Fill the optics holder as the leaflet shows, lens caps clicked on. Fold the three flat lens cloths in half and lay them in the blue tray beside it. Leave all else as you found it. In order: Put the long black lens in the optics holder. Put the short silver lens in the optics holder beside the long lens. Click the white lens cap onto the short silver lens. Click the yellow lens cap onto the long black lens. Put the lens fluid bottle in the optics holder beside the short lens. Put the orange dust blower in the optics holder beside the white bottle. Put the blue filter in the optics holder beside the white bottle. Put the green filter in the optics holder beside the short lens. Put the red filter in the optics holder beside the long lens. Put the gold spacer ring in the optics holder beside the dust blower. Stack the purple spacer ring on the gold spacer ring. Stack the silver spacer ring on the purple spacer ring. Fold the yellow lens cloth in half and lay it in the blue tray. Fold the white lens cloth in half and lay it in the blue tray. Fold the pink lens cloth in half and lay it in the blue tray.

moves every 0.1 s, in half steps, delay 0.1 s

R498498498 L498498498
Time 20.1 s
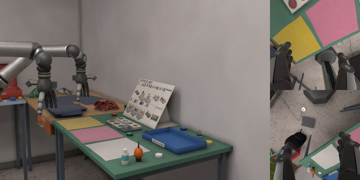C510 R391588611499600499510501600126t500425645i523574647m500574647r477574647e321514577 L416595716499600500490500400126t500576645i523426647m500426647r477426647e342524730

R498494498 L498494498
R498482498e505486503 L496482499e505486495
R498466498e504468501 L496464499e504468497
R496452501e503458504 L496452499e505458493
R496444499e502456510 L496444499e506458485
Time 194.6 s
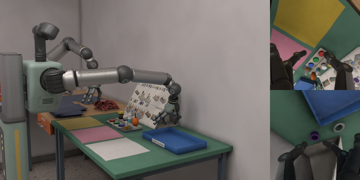C510 R553633710494594532401499486043t500469645i523602629m500530647r477601631e482552659 L434606745507600495550500587048t500533645i523398629m500468647r477397629e380515801

R496516501
R496514501
R494516499
R494514499
R496510499
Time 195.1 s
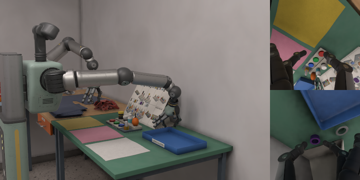C510 R553638710494594532401499486043t500469645i523602629m500530647r477601631e482555660 L434606745507600495550500587048t500533645i523398629m500468647r477397629e380515801

R496508499
R496506499
R496502499
hold
hold
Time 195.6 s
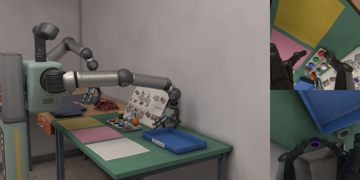C510 R553640710494594532401499486043t500469645i523602629m500530647r477601631e482557660 L434606745507600495550500587048t500533645i523398629m500468647r477397629e380515801

hold
R494498499
R493498497
R493498497
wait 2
Rt500505500i500501499m500497500r500502498
Rt500503502m500498501
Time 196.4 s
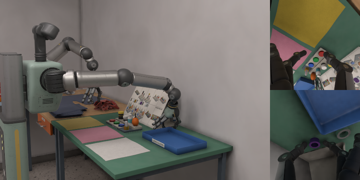C510 R553640710494594532401499486042t500469645i523603629m500529647r477600631e482556659 L434606745507600495550500587048t500533645i523398629m500468647r477397629e380515801

Rm500498501
Rt500503502m500498501r500502498
Rt500503501m500498501
Rt500503501m500498501r500502498
Rt500504501m500498501r500502498
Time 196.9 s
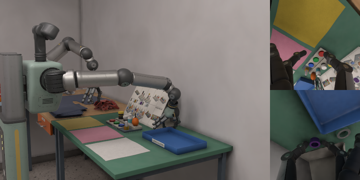C510 R553640710495594532401500486036t500472647i523603628m500527648r477599632e482556659 L434606745507600495550500587048t500533645i523398629m500468647r477397629e380515801

Rt500505501m500498501r500502498
Rt500505500m500497500r500502498
Rm500496500r500502498
Rm500496500r500502498
Rm500496500r500502498
